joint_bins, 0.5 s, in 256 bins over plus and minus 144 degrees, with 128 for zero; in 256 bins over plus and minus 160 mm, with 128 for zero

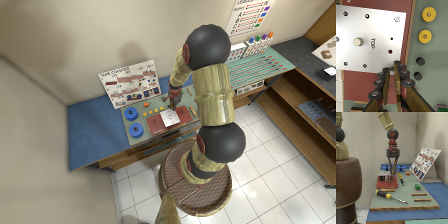R joints 15 6 41 107 1 26 72, 455 -113 900, 0 0 -100, 100 4 0, 8. Torso joints 254. Camera 35 159 1728, 43 -23 -87, -47 -88 0

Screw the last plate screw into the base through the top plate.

128 127 128 129 127 128 186 11 128
